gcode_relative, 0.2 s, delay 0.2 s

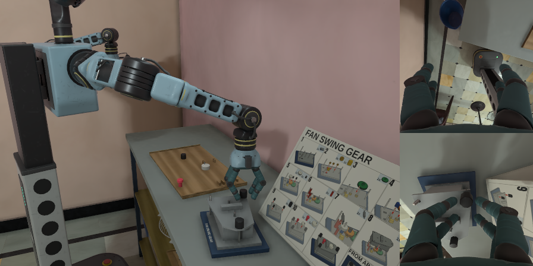R 341 -629 97, -4 -7 -100, 85 -52 0, 30, tips 18 -23 131, 19 23 131, -19 22 131, -19 -23 131. L 342 334 298, 0 0 -100, 0 -100 0, 112, tips 19 66 131, 19 -66 131, -19 -66 131, -19 66 131. Base. Camera -240 -1246 555, 54 78 -31, 82 -57 -1

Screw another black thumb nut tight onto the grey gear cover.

T1 G91 G1 X7.8 Y2.5 Z0.9 A0.0 B-0.2 C23.2 S29.9
